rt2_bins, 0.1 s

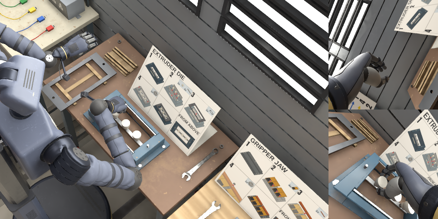R 424 39 920, 0 0 -100, 98 20 0, 36, tips 15 21 124, 24 73 125, 6 72 125, -10 42 57, -22 42 51. L 517 318 1053, 79 21 -57, -60 43 -67, 20, tips 15 -29 124, 21 -64 125, 4 -64 125, -12 -65 121, -28 -66 109. Base. Camera -118 -780 2677, 36 34 -87, 76 -65 6

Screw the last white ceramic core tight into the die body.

0 128 128 128 127 128 172 145 128 128 128 128 128 128 128 128 128 128 128 128 128 128 128 128 128 128 128 128 128 202 128 128 128 128 128 128 128 128 128 128 128 128 128 128 128 128 128 128
